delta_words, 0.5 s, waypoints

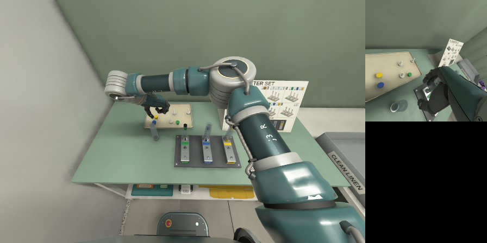R -116 414 395, 1 100 0, 83 -1 56, 44, tips 14 18 124, 24 76 125, 7 77 125, -10 40 66, -21 39 59. Base. Camera 1476, 0 77 64, 100 0 0

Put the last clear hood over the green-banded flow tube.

R left 39 down 29 near 6 ccw 20 open 1t500500500i499500500m499500499l500500500 B500500500
